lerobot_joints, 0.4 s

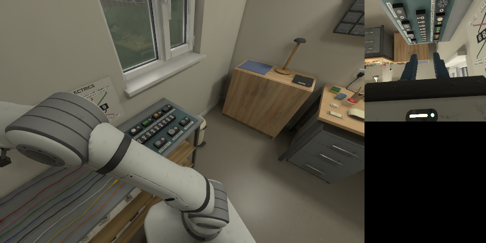R joints -58 36 74 -41 100 -53, 465 377 1108, 32 -69 -64, 91 42 0, 30. Torso joints 474. Base. Camera -3 116 1507, 63 -29 -71, -42 -91 0
{"j1.pos": -57.9, "j2.pos": 36.2, "j3.pos": 74.0, "j4.pos": -40.7, "j5.pos": 99.7, "j6.pos": -52.8, "grip.pos": 27, "t1.pos": 473.5, "forward.pos": 0.0, "left.pos": 0.0, "turn_left.pos": 0.0}

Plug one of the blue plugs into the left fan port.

{"j1.pos": -58.0, "j2.pos": 36.2, "j3.pos": 74.1, "j4.pos": -40.6, "j5.pos": 99.7, "j6.pos": -52.7, "grip.pos": 27, "t1.pos": 430.8, "forward.pos": 0.3, "left.pos": 0.0, "turn_left.pos": 0.0}
